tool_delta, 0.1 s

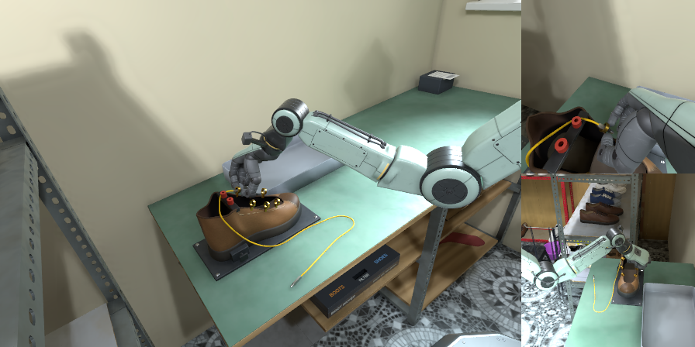R -117 500 671, -29 90 -32, -53 13 84, 6, tips 22 38 129, 24 75 130, 8 53 89, -13 49 80. Base. Camera 622, -7 55 84, 99 13 0

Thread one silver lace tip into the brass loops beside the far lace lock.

R500500499500500500498t500502500i500497500m500500500r500500500
